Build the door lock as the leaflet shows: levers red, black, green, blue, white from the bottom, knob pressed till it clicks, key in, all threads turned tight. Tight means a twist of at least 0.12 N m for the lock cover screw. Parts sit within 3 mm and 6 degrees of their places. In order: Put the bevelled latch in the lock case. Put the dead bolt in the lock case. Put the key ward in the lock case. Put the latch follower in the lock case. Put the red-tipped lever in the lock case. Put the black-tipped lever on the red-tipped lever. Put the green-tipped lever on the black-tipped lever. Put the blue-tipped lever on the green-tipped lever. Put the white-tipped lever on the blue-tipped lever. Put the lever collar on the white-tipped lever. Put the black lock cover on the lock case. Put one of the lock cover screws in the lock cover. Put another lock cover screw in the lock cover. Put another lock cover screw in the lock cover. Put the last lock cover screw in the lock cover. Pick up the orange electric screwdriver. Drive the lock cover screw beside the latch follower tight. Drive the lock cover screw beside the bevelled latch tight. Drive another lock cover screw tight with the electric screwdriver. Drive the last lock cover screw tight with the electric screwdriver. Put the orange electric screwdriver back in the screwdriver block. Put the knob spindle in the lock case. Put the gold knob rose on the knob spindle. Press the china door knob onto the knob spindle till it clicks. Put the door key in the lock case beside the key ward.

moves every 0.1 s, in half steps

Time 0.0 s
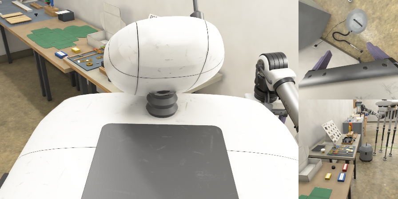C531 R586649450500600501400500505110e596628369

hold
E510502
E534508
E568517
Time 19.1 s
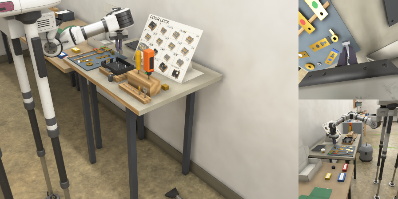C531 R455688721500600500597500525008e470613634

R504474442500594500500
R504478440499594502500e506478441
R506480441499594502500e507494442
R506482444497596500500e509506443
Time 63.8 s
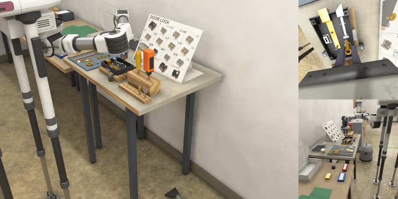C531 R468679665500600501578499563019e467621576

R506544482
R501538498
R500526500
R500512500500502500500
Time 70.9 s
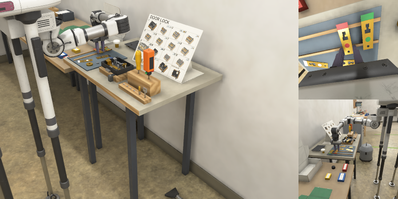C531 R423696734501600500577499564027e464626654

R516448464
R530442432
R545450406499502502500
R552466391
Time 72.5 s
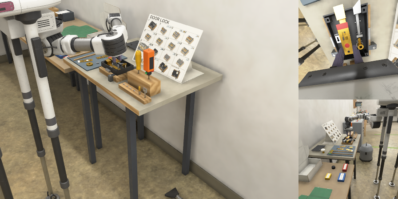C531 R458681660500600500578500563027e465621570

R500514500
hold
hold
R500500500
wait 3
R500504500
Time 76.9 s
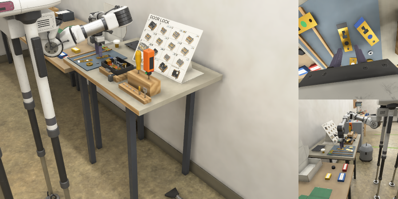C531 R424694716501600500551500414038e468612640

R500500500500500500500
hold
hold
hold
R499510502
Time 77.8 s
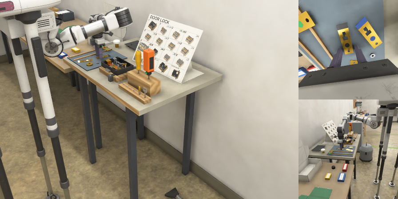C531 R424698716500600500552500414038e468614641

hold
R500500500501500498462
hold
hold
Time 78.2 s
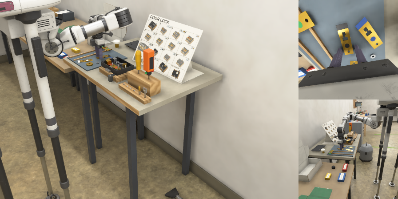C531 R424698716501600500552500414038e468614642

hold
hold
hold
hold
hold
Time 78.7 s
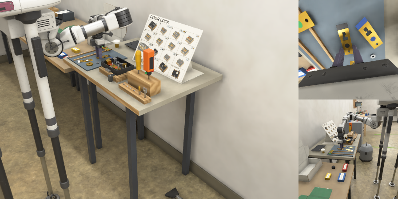C531 R424698716501600500552500414027e468614642

R501482498e502502494
R503464492500496500500e504490482
R517448472499474502500
R532442446499448502500
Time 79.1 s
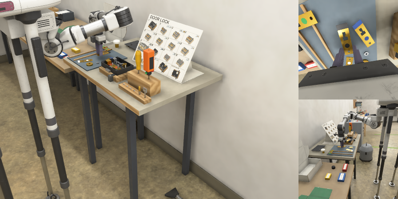C531 R426690713501600500562500421027e469612637

R550448420500426503500
R560458400502416501500
R567464392500408500500
R566466389500404500500
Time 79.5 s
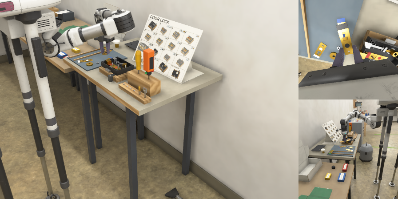C531 R439681692500600501596500472027e472610612

R565468391497402500500
R567470392497404500500
R565474394499406502500
R560486400500412500500
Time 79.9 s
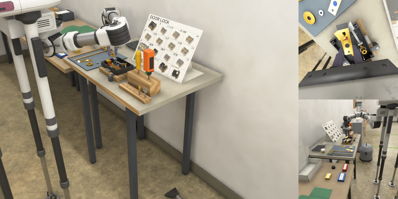C531 R452675669500600501592500538027e469614583

R546510424500432500500
R529534454500456500500
R513540480500478500500
R504530495
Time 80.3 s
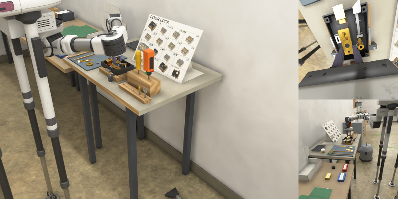C531 R458681660500600501578500562027e465621570

R500514500
hold
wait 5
R500504500
R500510500
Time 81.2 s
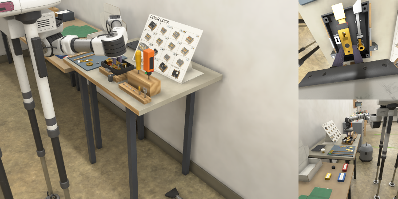C531 R458683660500600501578500562027e465622570

R499518502
R499524502
R500526500
R500526500
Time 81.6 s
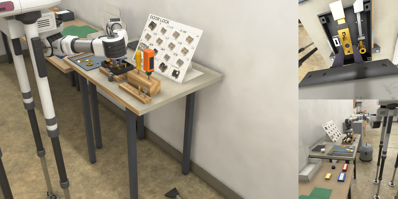C531 R458687660500600501578500562027e465624570

R500518500
R500510500
hold
hold
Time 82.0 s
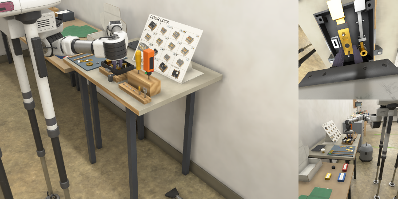C531 R458690660500600501578500562027e465625570

R500500500
hold
R500500500500500500510
R500500500500500500506
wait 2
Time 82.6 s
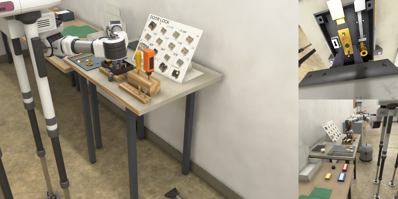C531 R458690660500600501578500562032e465625570

hold
hold
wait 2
R500484500
R499462504500500500505e499486507
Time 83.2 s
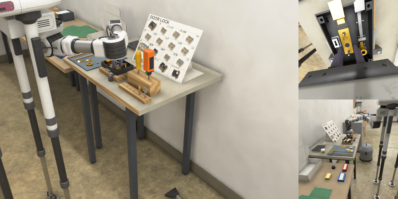C531 R458688661500600501578500562033e465625570

R493438525e509476527
R485430555
R475452590
R467486617
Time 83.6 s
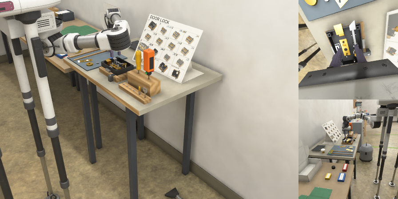C531 R454676674500600501578500562038e469619581

R465506630500498500500
R463510631500498500500
R462510633
R462510633
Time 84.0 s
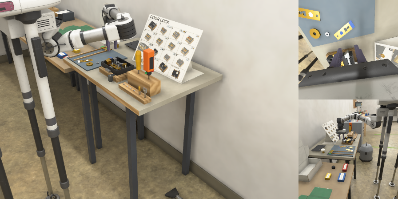C531 R446678702500600500578500563038e474618612

R465510633
R465510633
R465512633
R465518630503498500500
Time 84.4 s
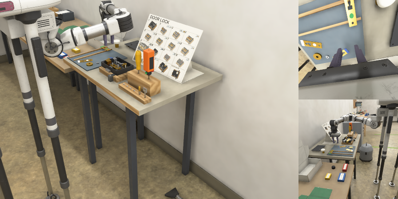C531 R438680729499600500578501563038e469619641

R470534613
R475550590
R487550553
R497540520
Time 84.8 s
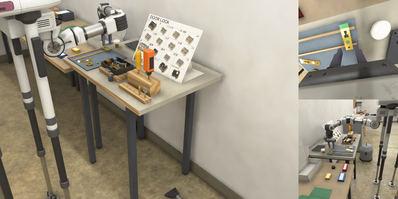C531 R433689745499600500577500564038e462624659

R503522502
hold
hold
hold
hold
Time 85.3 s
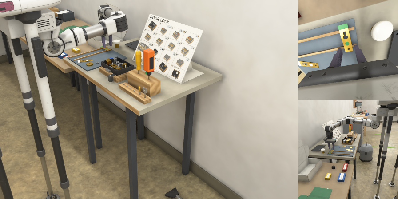C531 R434691745500600501577500564038e462626659

R502516497
R502530494498500499500
R501530496
R500520500
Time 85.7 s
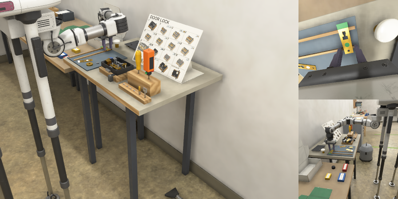C531 R434696744500600500577500564038e462628659

R500510500
hold
R500502500500500500462
hold
hold
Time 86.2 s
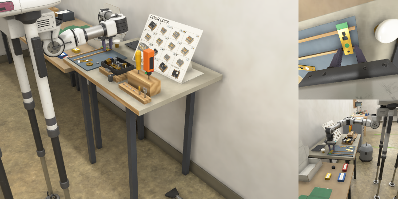C531 R434697744500600500577500564032e462628659

hold
hold
hold
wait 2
R500482497
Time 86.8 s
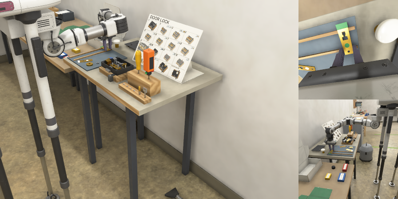C531 R434697744500600500577500564027e462628659

R503464490
R512446459
R524440420
R532450391
